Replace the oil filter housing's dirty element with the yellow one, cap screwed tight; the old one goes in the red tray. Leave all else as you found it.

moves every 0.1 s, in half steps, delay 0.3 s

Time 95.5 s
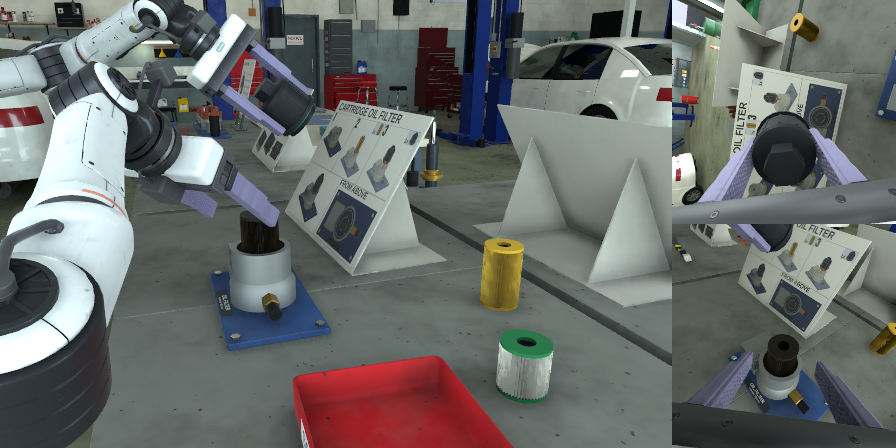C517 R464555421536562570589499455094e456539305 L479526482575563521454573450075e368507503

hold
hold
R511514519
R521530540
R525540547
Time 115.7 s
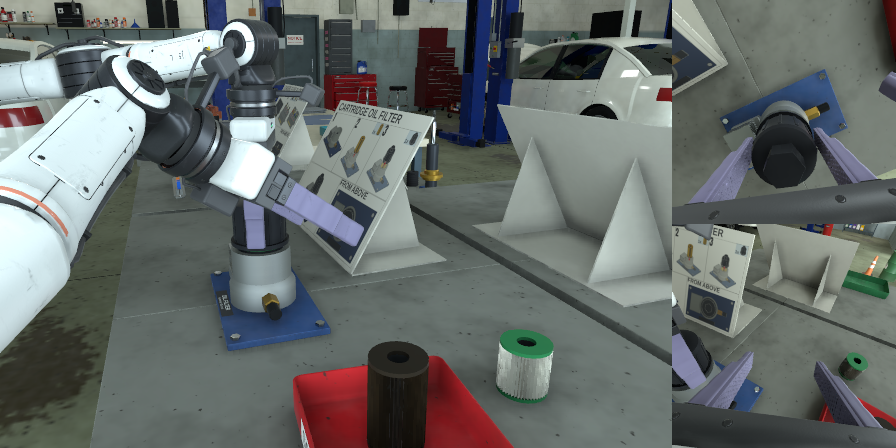C517 R495551395563558552564500423092e448533288 L469566431500600500503500400088e401508462

L500500500500382500500
L500500500499382498500e501508502
L500500500499382498500
L500500500500382500500
L500498500500382500500
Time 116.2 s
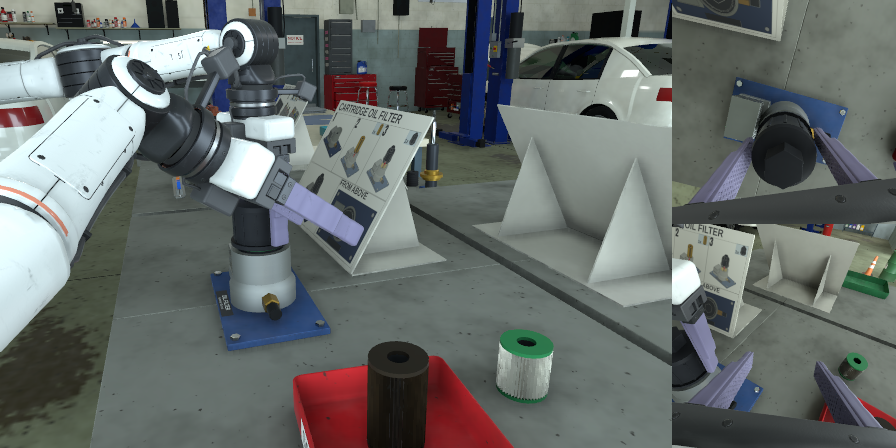C517 R495550395563558552564500423092e448533288 L469566431500600500581500441088e401509461

L500500500500382500500
L500500500502382499500
L500500500502382499500
L500500500499382498500
L500500500499382498500
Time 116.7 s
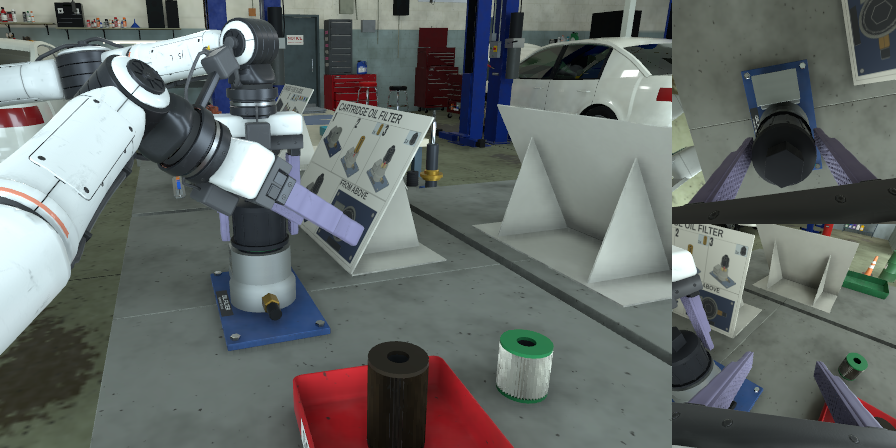C517 R495550395563558552564500423092e448533288 L469566431500600500593500538088e401509461

L500500500500382500500
L500500500500382500500
L500500500502382499500
L500500500502382499500
L500500500500382500500
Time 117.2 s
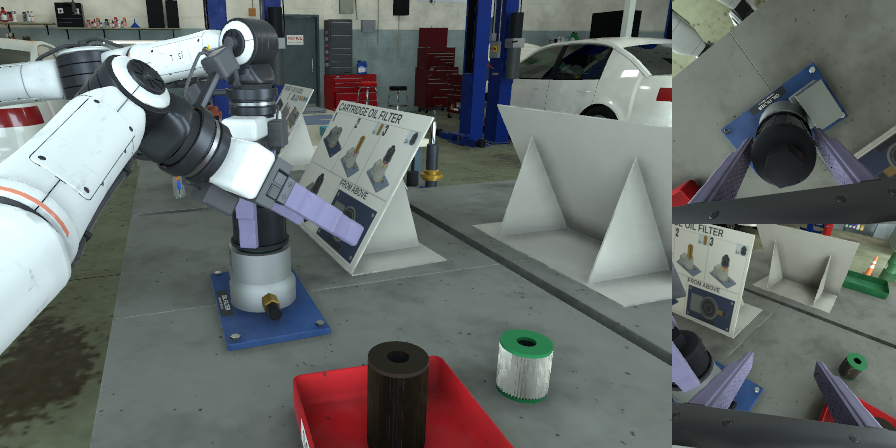C517 R495550395563558552564500423092e448533288 L469566431500600500495500600088e401509461

L500500500499382498500
L500500500499382498500e501508502
Re500494500 L500500500500382500500
L500500500500382500500
L500498500500382500500
